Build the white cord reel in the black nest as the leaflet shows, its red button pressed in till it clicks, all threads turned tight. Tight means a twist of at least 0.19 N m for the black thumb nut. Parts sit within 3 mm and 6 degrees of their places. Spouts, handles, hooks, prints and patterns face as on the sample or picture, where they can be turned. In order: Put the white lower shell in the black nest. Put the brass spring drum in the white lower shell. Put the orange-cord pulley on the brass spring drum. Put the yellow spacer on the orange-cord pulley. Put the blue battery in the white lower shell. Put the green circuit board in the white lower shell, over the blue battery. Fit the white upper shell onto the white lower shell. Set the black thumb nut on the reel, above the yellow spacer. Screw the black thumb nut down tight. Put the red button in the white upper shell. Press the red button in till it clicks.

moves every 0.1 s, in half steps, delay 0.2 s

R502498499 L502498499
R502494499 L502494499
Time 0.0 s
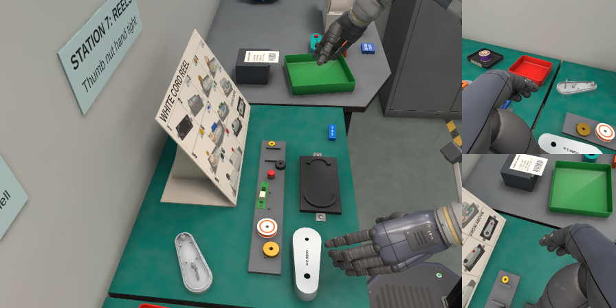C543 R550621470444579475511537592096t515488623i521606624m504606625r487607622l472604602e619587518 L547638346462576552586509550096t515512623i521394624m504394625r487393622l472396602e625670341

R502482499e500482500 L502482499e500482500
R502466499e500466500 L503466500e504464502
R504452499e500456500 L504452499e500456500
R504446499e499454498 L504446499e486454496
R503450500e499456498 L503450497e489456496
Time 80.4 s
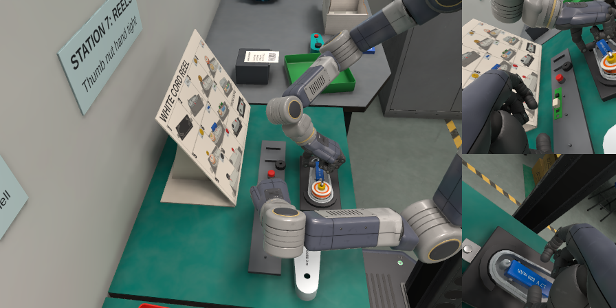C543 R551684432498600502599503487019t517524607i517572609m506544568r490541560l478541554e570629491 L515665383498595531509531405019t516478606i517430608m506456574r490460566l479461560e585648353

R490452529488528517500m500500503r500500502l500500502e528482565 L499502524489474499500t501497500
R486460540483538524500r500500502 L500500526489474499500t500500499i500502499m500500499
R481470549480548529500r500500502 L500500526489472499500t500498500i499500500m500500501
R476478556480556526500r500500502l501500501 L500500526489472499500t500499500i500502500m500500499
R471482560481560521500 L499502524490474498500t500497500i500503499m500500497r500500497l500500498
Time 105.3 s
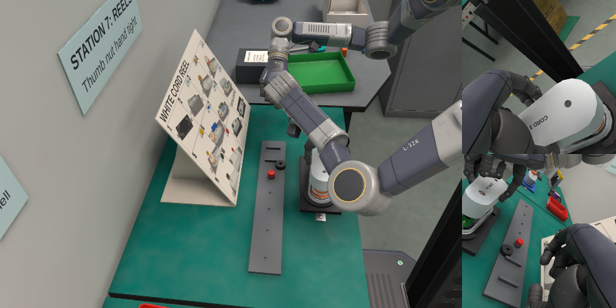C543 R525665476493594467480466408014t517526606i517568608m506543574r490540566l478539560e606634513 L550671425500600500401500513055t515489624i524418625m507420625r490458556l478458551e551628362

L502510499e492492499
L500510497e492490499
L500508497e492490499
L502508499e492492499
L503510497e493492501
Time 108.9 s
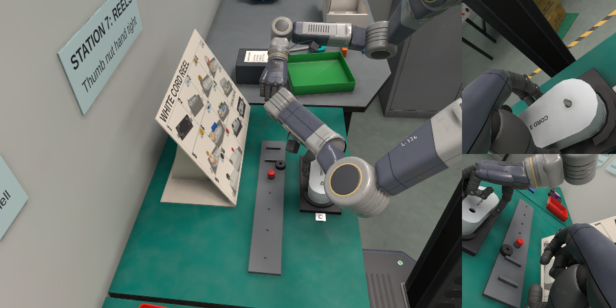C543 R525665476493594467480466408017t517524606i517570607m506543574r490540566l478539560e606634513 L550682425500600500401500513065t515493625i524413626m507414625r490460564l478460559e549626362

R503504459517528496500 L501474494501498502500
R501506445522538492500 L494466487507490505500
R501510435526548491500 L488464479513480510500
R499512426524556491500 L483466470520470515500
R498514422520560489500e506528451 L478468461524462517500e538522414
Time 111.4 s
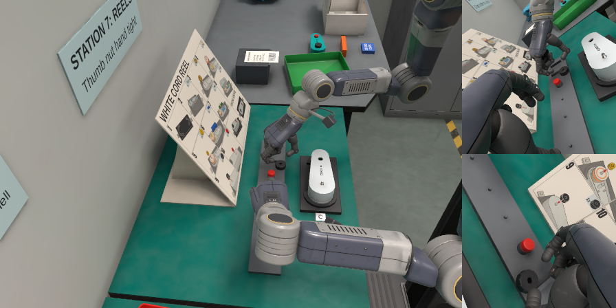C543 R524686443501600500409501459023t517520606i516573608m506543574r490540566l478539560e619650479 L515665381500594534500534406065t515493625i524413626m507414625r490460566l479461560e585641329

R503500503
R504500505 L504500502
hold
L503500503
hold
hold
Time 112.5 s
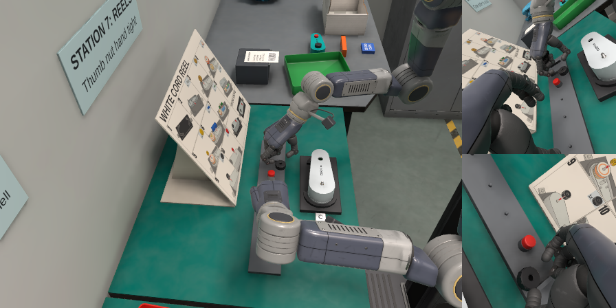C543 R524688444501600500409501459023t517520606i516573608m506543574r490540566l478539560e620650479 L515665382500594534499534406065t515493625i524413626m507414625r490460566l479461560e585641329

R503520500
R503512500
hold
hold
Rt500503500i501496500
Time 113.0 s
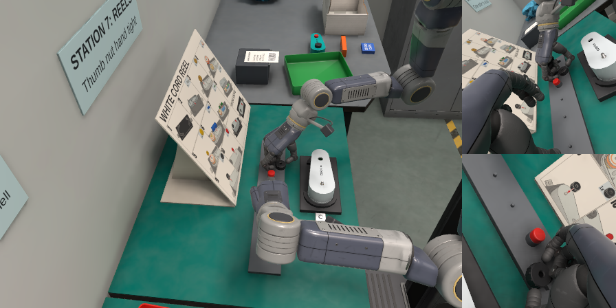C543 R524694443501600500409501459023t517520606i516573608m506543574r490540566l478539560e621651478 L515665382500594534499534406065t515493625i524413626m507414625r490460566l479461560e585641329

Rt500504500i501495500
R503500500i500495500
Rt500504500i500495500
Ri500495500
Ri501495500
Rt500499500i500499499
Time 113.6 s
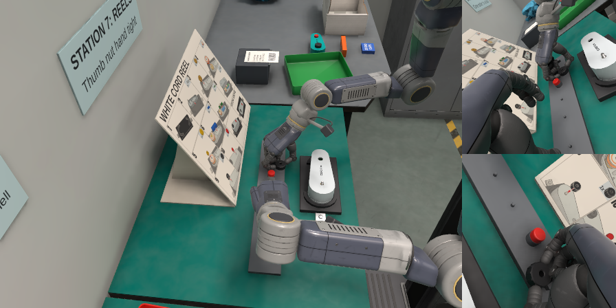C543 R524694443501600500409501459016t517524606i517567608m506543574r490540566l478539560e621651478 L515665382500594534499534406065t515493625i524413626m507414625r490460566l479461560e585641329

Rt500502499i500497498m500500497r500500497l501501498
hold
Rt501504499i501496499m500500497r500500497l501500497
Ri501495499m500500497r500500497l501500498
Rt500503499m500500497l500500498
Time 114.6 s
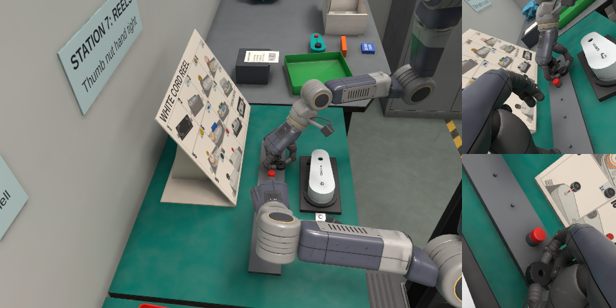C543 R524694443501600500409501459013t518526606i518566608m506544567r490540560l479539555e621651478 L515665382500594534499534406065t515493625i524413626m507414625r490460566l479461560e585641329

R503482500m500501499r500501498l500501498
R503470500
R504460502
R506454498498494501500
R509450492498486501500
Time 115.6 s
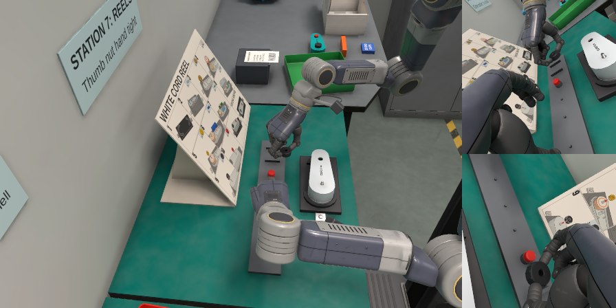C543 R527677440500600500418500443014t518526606i518566608m506545564r490542557l479541552e615649486 L515665382500594534499534406065t515493625i524413626m507414625r490460566l479461560e585641329

R534490462499434508500
R535494461498432510500
R535494461497432513500
R535494461499434511500
R534496462499436508500
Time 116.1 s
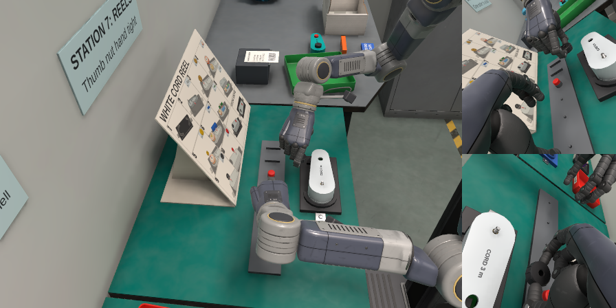C543 R536674429493600498470496405014t518526606i518566608m506545564r490542557l479541552e606643498 L515665382500594534499534406065t515493625i524413626m507414625r490460566l479461560e585641329

R531498462501436504500
R531502462506436498500
R528504464508442491500e409462489
R522508469510450490500e417466480
R517508476508462491500e436474475
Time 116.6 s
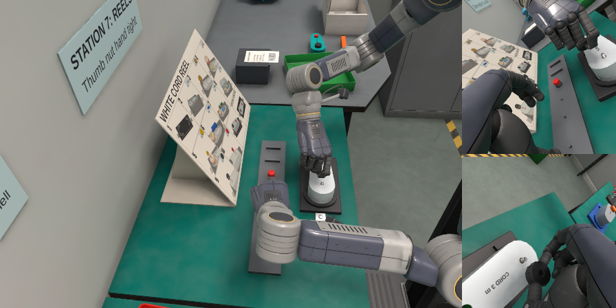C543 R544673418492600495531498405014t518526606i518566608m506545564r490542557l479541552e590637501 L515665382500594534499534406065t515493625i524413626m507414625r490460566l479461560e585641329

R515508483506474492500
R511508491503486495500
R506506498500494497500
R503504500500498500500
hold
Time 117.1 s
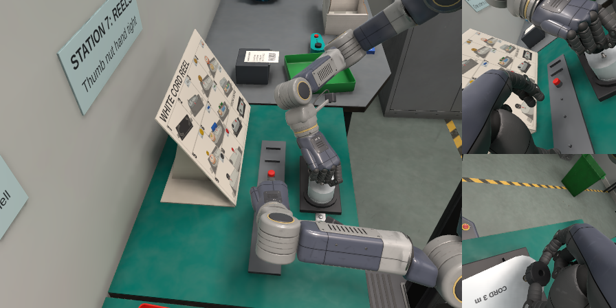C543 R548676413500600500555500416014t518526606i518566608m506545564r490542557l479541552e574630495 L515665381500594534499534406065t515493625i524413626m507414625r490460566l479461560e585641329

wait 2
R503500500
R503502500
R503506503
R503508503
R503510503
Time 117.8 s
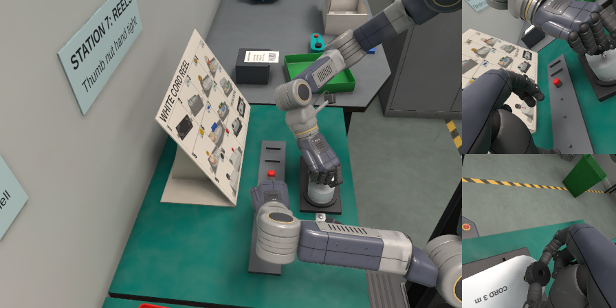C543 R548677413500600500556500417014t518526606i518566608m506545564r490542557l479541552e574631495 L515665382500594534499534406065t515493625i524413626m507414625r490460566l479461560e585641329

R501510502
R503510500
R503508500
R503506500
R501504502
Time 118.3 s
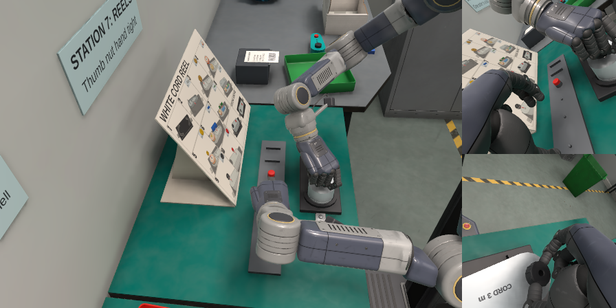C543 R548679413500600500556500417014t518526606i518566608m506545564r490542557l479541552e575631494 L515665382500594534499534406065t515493625i524413626m507414625r490460566l479461560e585641329

Rt498502499i501494497r499501500
hold
hold
R503498500t499503498i501492496
R503498500500502500500t499504498m500500499r500501499
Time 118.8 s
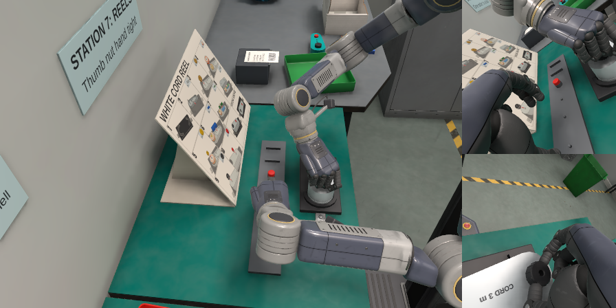C543 R548680413500600500556500417014t517527606i518566608m506545564r490542557l479541552e575632494 L515665382500594534499534406065t515493625i524413626m507414625r490460566l479461560e585641329

R503498500500520500500l500500499
R501498502500544500500
R503500503500572500500m500501499e576536520
R504502505500596500500t500504498
R504502505500606500500
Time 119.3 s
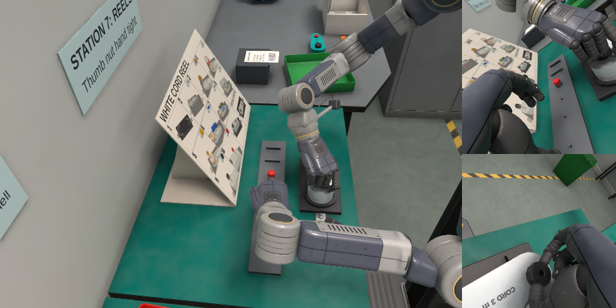C543 R548680413500600500541500409014t516527606i517566608m506545564r490543556l478541551e580634496 L515665382500594534499534406065t515493625i524413626m507414625r490460566l479461560e585641329

R505502503500606500500
R503500503503604500500e611538453
R501500502503602500500
R503500500500598500500
R504500502500598500500
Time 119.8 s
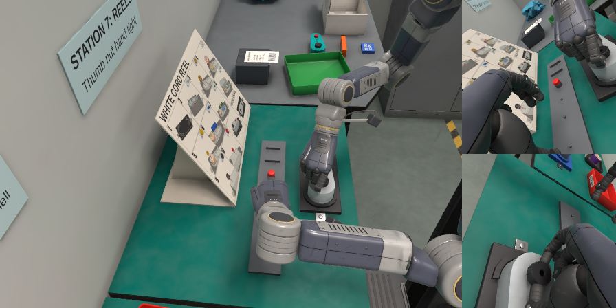C543 R548680414500600500450500414014t516527606i517566608m506546563r490543556l478541551e612647491 L515665382500594534499534406065t515493625i524413626m507414625r490460566l479461560e585641329

R504498502501602502500e505514452
R504498502501606502500
R506500501500608500500
R506502501502608499500
R507502499502594499500
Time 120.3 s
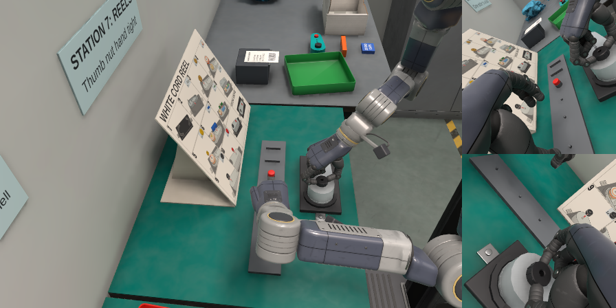C543 R548680414500600499400500491014t516527606i517566608m506546563r490543556l478541551e618651479 L515665382500594534499534406065t515493625i524413626m507414625r490460566l479461560e585641329

R507502499503570497500
R506500501503540497500
R506500501502516499500
R505502503
hold
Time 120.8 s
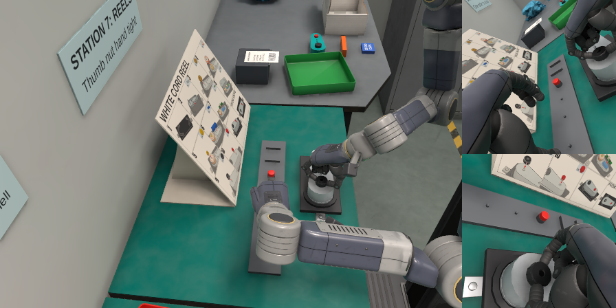C543 R548680414500600499420500561014t515527607i517566608m506546563r490543556l478541551e626650450 L515665381500594534499534406065t515493625i524413626m507414625r490460566l479461560e585641329

Rt502504498
Ri501492497
Rt501502499i501496499
R503500500500498500500t499500500i500501500
R503498500500486500500t499498500i500502500
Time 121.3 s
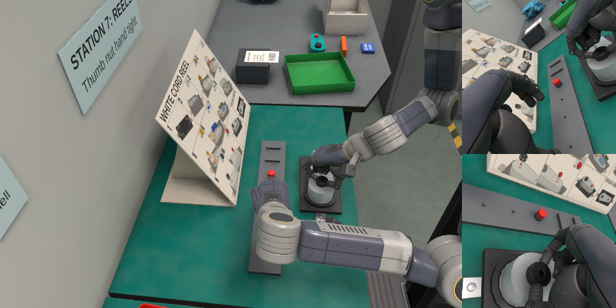C543 R548680414500600500421500562014t516527607i517566608m506546563r490543556l478541551e626650449 L515665382500594534499534406065t515493625i524413626m507414625r490460566l479461560e585641329

R501498502500468500500t499497500i500503499
R500500503500442500500t499496500i499503500
R500500503500414500500i499503500
R500500503500400500500t500498500m500499505r500500503l501498502
R500498503500394500500t501499500m500499506r500498506l501498505e454482633
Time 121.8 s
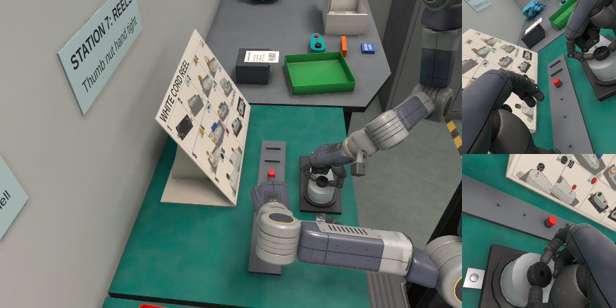C543 R548680414500600500409500541019t515524607i517570608m506546563r490543556l478541551e624651459 L515665381500594534499534406065t515493625i524413626m507414625r490460566l479461560e585641329

R501498502499394498500m500500506r500499504l501498505
R503500500499394498500m500500506r500497504
R502500499497396500500m500499505r500498504l500500502
R502500499497398500500l500500502e423454573
R500500500497398500500
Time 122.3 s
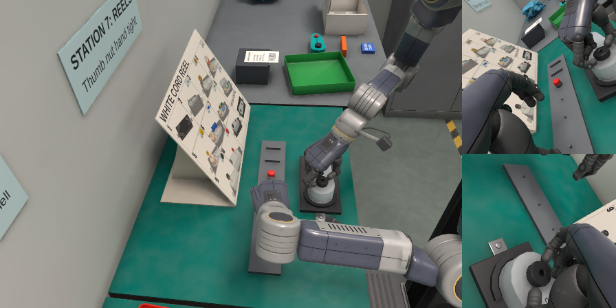C543 R548681414500600501415501447022t516521607i517572608m506545570r490541562l479539556e612647491 L515665382500594534499534406065t515493625i524413626m507414625r490460566l479461560e585641329

R500498500497398500500m500500501r500501502l500500502e387434546
R499498498499400498500
R500498497499398498500
R502496499497396500500
R503496497497394500500
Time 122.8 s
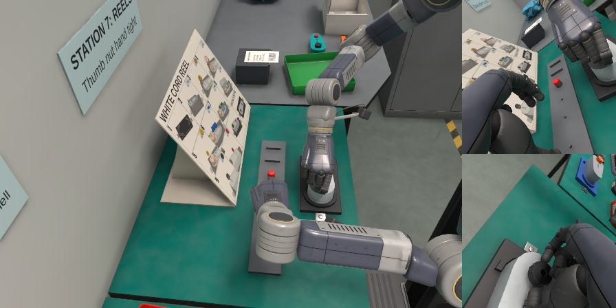C543 R548681414500600501495501400021t516521607i517572608m506544574r490540566l478539559e585631506 L515665382500594534499534406065t515493625i524413626m507414625r490460566l479461560e585641329

R505498496499394498500
R506500498500394500500
R504500499500404500500t501505500i501495500e435460424
R503498500499428498500
R504498502500456500500i501495500
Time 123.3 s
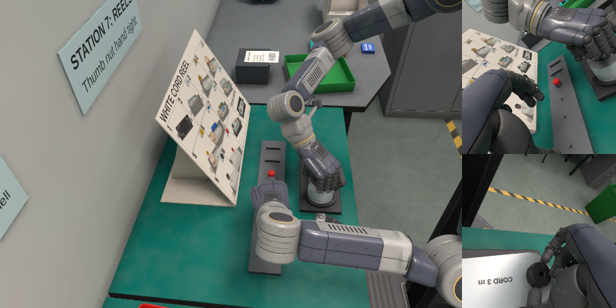C543 R548680413500600500581500442021t516521607i517572608m506544574r490540566l478539559e562620491 L515665382500594534499534406065t515493625i524413626m507414625r490460566l479461560e585641329

R504500502498482501500t500498500i500495500
R503500503498504501500t500500499i500498499r500500499
R501500504500528500500t500503498i501496497m500500498r500500497l501501498
R500502503500554500500t500506498i501495497m500500497e525516544
R500502503500582500500m500500497r500500497l501501497
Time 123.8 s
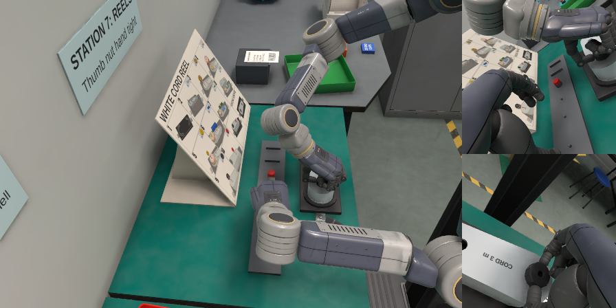C543 R548680413500600500596500473016t517523607i517566608m506544574r490540566l478539559e556616482 L515665381500594534499534406065t515493625i524413626m507414625r490460566l479461560e585641329

R501500504500598500500t501505499i501495499m500500497r500500497
R503500503500604500500t501504499m500500497r500500497l500500498e579540575
R503500503500606500500t501504499m500500497r500500497l500500498
R503502503501606502500t501505498i501493498m500500497r500500497l500500498
R503502503501604502500m500500497l500501498
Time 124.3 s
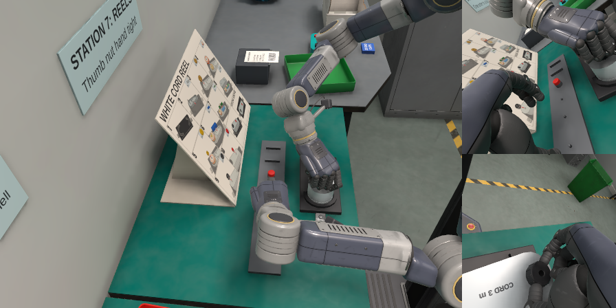C543 R548680413500600500560500420014t517526606i518566608m506544570r490541562l479540556e570624499 L515665382500594534499534406065t515493625i524413626m507414625r490460566l479461560e585641329

R504502502500602500500m500500497r500501497l500501498
R504502502500602500500m500500497l500501498
R504502502500602500500l500501498
R504502502502602499500m500501498r500501499
R504502502503604500500
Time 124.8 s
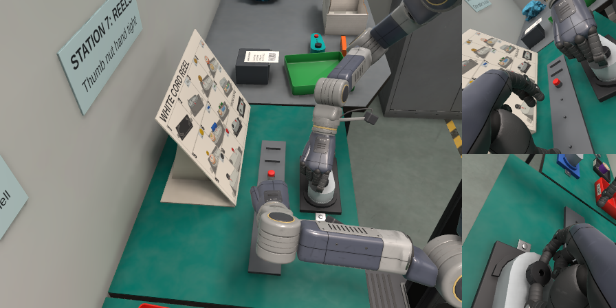C543 R548681414500600500458500409013t517527606i518566608m507544565r490541557l478541552e596638504 L515665382500594534499534406065t515493625i524413626m507414625r490460566l479461560e585641329

R504500502503606500500
R504500502503606500500r499501499
R504502502503606500500
R506502501503606500500
R507502499503600500500e549498351
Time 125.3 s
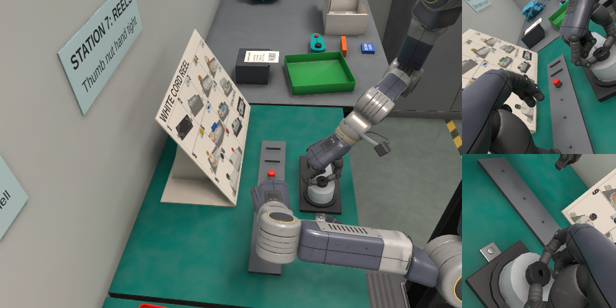C543 R548680414500600499401500485014t517526607i518566608m507545563r490542556l478542551e616650482 L515665382500594534499534406065t515493625i524413626m507414625r490460566l479461560e585641329

R507502499503576497500
R504502499503550497500
R506502501502524499500
hold
R505504503502500499500
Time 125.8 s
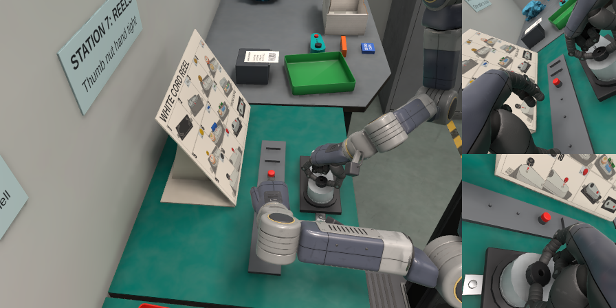C543 R548680414500600499419500559014t516527607i518566608m507545563r489543556l478542551e626650450 L515665381500594534499534406065t515493625i524413626m507414625r490460566l479461560e585641329

R504502502
hold
Rt501503499i500495498
R503500500t500501500i500499500
R503498500502494499500t500499500i500501500
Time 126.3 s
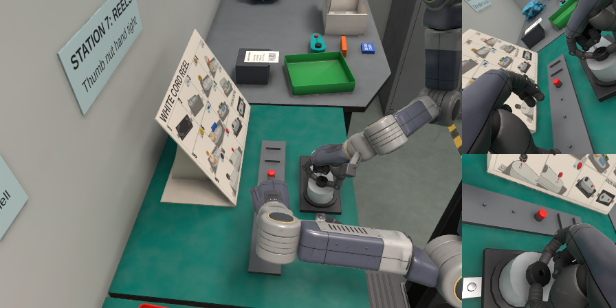C543 R548680414500600500421500562014t516527607i518566608m507545563r489543556l478542551e626650449 L515665382500594534499534406065t515493625i524413626m507414625r490460566l479461560e585641329

R501498502500476500500t500497500i500502500
R501500502500452500500t500496500i500503500
R500500503500424500500t500495500i500504500
R500500503500404500500t500498500i500504500m500500501r500500501
R500498503500396500500i500502499m500499505r500498503l500499501e449488643
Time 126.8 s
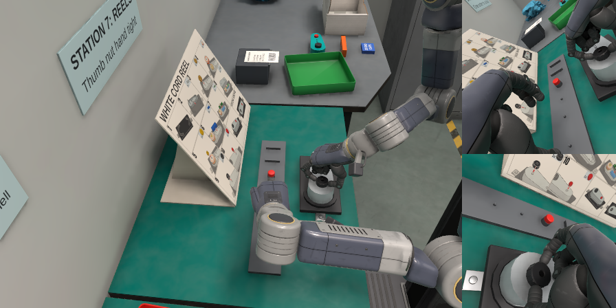C543 R548680414500600500411500546018t516524607i517569609m507545563r489543556l478542551e625651456 L515665381500594534499534406065t515493625i524413626m507414625r490460566l479461560e585641329

R501498502499394498500i499501499m500500506r500498506l501498505
R503500500499394498500m500500506r500499504l500499504
R502500499497394500500m500500506l501499506e452466586
R500498500497396500500m500499505r500500502
R500498500497398500500l501499503
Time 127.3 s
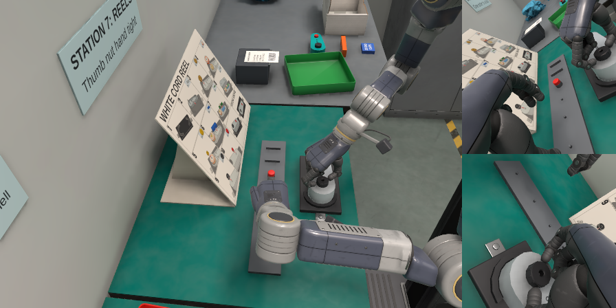C543 R548681414500600501411501454022t516521607i517572608m507544569r490541561l478540555e612647490 L515665382500594534499534406065t515493625i524413626m507414625r490460566l479461560e585641329

R499498498497400500500r500500502
R499498498497400500500r500500502l500500501e388432530
R499498498499398498500r500500502l500500501
R502498499499396498500r500500502
R503496497497394500500
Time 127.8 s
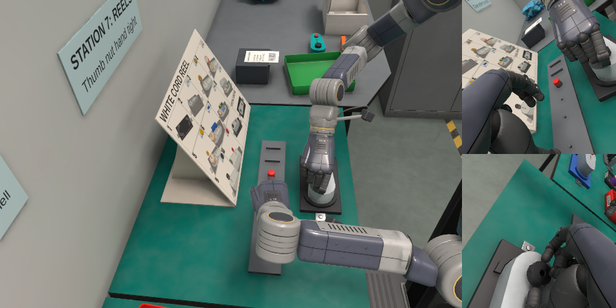C543 R548681414500600501487501401021t516521607i517573608m506543574r490541564l479539559e587632506 L515665382500594534499534406065t515493625i524413626m507414625r490460566l479461560e585641329

R505496496497394500500
R504498499498394501500
R504500499500398500500t501504499i501496500e429458419
R504500499499418498500t501505499i501495500
R503498500500444500500i501495500
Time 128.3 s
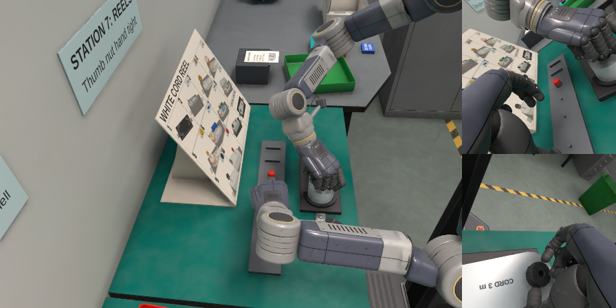C543 R548680413500600500576500435021t516521607i517573608m506543574r490541566l478539560e563620493 L515665382500594534499534406065t515493625i524413626m507414625r490460566l479461560e585641329

R503498503500472500500i500495500
R503500503500494500500t499497500i500495500
R503500503500520500500t499499500i500498499
R501500502501542502500t500503499i501497498m500500498r500500498l501500498
R500502503501570502500t501506498i501497497m500500497r500500497e537522561
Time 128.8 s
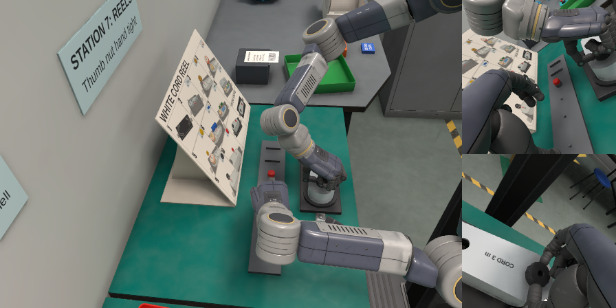C543 R548680413501600500597499475015t517525606i517567608m506543574r490541566l478539560e555615482 L515665381500594534499534406065t515493625i524413626m507414625r490460566l479461560e585641329

R500502503498594501500m500500497l501500497
R501500504498604501500t501506498i501494498m500500497r500500497e576538580
R503500503500606500500m500500497r500500497l501500497
R503500503500606500500m500500497
R503502503500606500500i501493498m500500497r500501497l500500498
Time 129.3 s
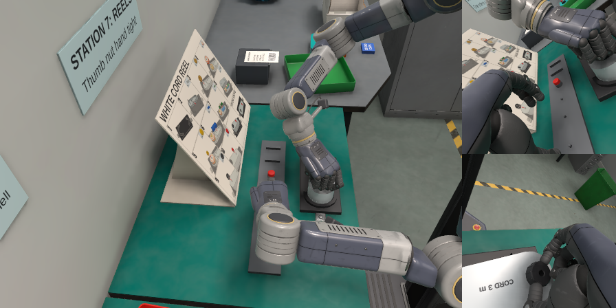C543 R548681413500600500558500419013t517527606i518567607m507543570r490540562l479539557e568623498 L515665382500594534499534406065t515493625i524413626m507414625r490460566l479461560e585641329

R504502502500604500500m500500497l500500498
R504502502500602500500
R504502502500600500500m500500497r500501498l500501498
R504502502503600500500
R504502502503602500500
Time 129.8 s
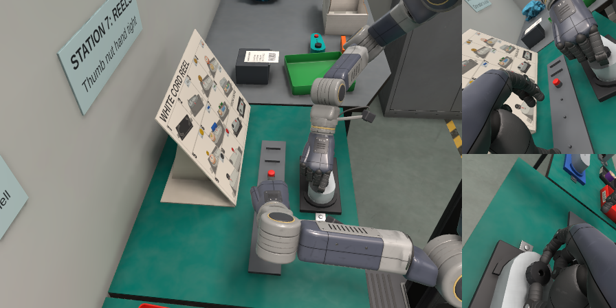C543 R548681414500600500473500404013t517527606i518567607m507544566r490541559l479539554e594636505 L515665382500594534499534406065t515493625i524413626m507414625r490460566l479461560e585641329

R504500502503606500500m500501499r500501498l500501499
R504500502502606499500
R504500502502606499500
R506502501503606500500
R507502499503606500500
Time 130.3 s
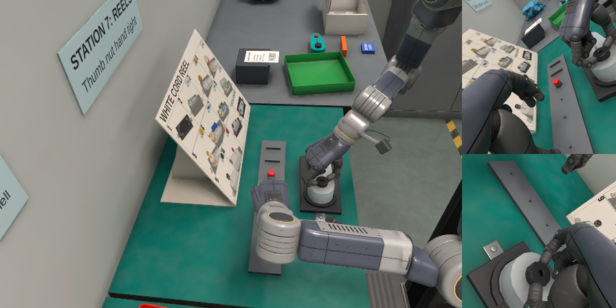C543 R548680414500600499403500477014t517527606i518566608m507544563r490543556l478541551e615649485 L515665382500594534499534406065t515493625i524413626m507414625r490460566l479461560e585641329

R507502499504588499500e544492364
R507502499503562497500
R504502502502534499500
hold
hold
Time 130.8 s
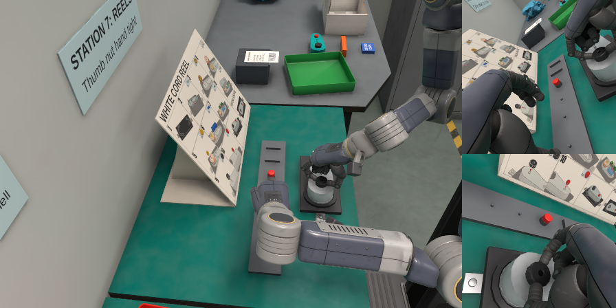C543 R548680414499600499418500558014t517527606i518567608m507545563r490543556l478541551e626650451 L515665381500594534499534406065t515493625i524413626m507414625r490460566l479461560e585641329

hold
hold
R504502499502500499500
Rt501504499i501494498l500501500
Rt500502499i500497499
